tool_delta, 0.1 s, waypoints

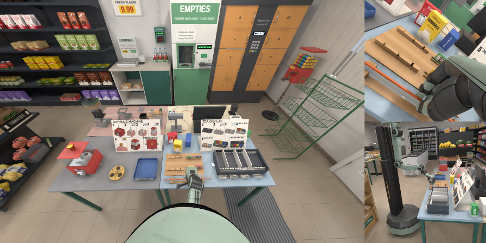R 51 942 379, 0 100 0, -3 0 100, 0, tips 20 47 149, 31 66 150, 8 66 150, -13 48 78. Base. Head 6 43. Camera 975, 0 68 73, 100 0 0

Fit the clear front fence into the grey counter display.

R495500475500499501500t502515495i498492497m499493497r500500496 B500500501 E500501
